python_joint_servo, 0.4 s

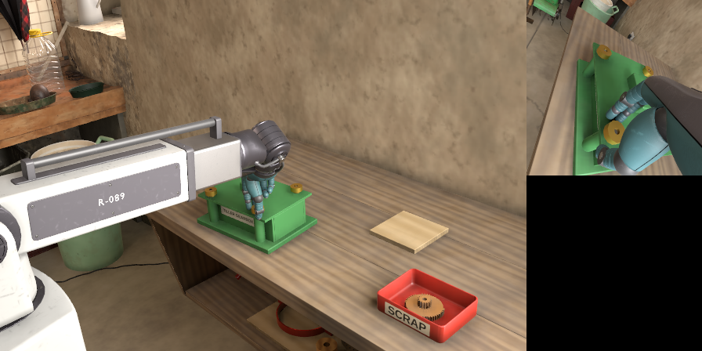R joints 11 84 90 35 -70 -72, 662 -13 103, 0 0 -100, 60 80 0, 39, tips 15 22 122, 24 73 123, 7 78 124, -8 32 78, -18 32 70. Torso joints 659. Base. Camera -258 -791 743, 70 57 -42, 60 -79 -7
arm.servo_j([0.197, 1.473, 0.090, 0.616, -1.225, -1.261])
arm.gripper.move(0.039)
arm.move_thumb(0.015, 0.022, 0.122)
arm.move_index(0.024, 0.073, 0.123)
arm.move_middle(0.007, 0.078, 0.124)
arm.move_ring(-0.008, 0.032, 0.078)
arm.move_little(-0.018, 0.032, 0.070)
torso.move(0.659)
base.move(0.000, 0.000, 0.000)

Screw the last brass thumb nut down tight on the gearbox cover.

arm.servo_j([0.195, 1.475, 0.097, 0.616, -1.222, -1.259])
arm.gripper.move(0.037)
arm.move_middle(0.006, 0.074, 0.123)
arm.move_little(-0.018, 0.033, 0.071)
